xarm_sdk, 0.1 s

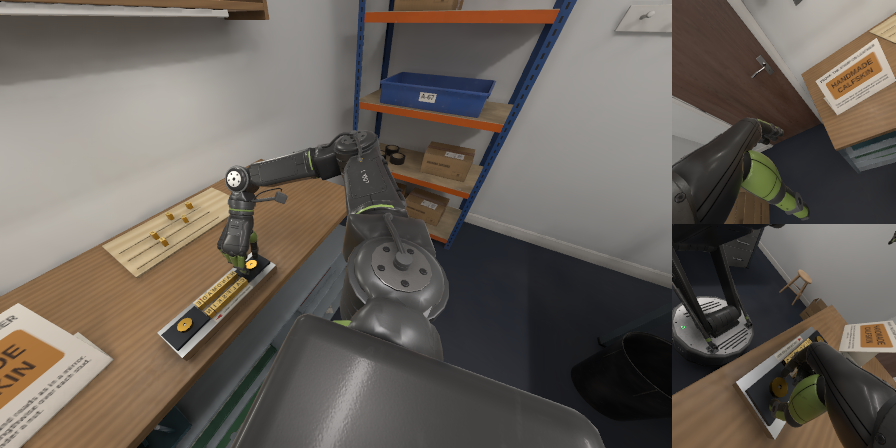R 400 -358 48, 1 -1 -100, -18 98 -1, 22, tips 15 21 124, 15 73 125, 7 44 74, -10 40 66, -21 39 59. L 350 351 344, 0 0 -100, -100 0 0, 96, tips 15 12 123, 21 -106 124, 4 -106 125, -13 -107 122, -28 -104 102. Base. Head -70 42. Camera 49 -79 540, 25 -69 -67, -94 -34 0
right.set_servo_cartesian([399.7, -358.3, 48.0, -179.4, 0.3, -169.3])
right.set_gripper_position(198)
right.move_thumb(15.1, 20.8, 124.1)
right.move_index(15.3, 72.5, 125.2)
right.move_middle(6.5, 43.9, 74.0)
right.move_ring(-9.8, 40.2, 65.6)
right.move_little(-21.4, 39.4, 59.4)
left.set_servo_cartesian([349.8, 351.1, 344.1, 179.9, 0.0, -90.0])
left.set_gripper_position(850)
left.move_thumb(15.1, 12.0, 123.1)
left.move_index(21.1, -105.7, 124.2)
left.move_middle(4.0, -106.2, 125.3)
left.move_ring(-12.5, -106.9, 121.5)
left.move_little(-28.1, -104.4, 102.2)
base.move(0.0, 0.0, 0.0)
head.move(-70.0, 42.3)

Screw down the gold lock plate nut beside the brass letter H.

right.set_servo_cartesian([399.6, -356.9, 47.3, -179.0, 0.3, -141.8])
right.set_gripper_position(197)
right.move_thumb(14.6, 20.3, 124.2)
right.move_index(15.2, 72.3, 125.1)
right.move_middle(6.5, 43.9, 73.4)
right.move_ring(-9.8, 40.1, 65.5)
right.move_little(-20.8, 39.4, 58.8)
left.set_servo_cartesian([350.1, 351.2, 344.0, 179.9, -0.1, -90.0])
base.move(-0.1, 0.0, 0.0)
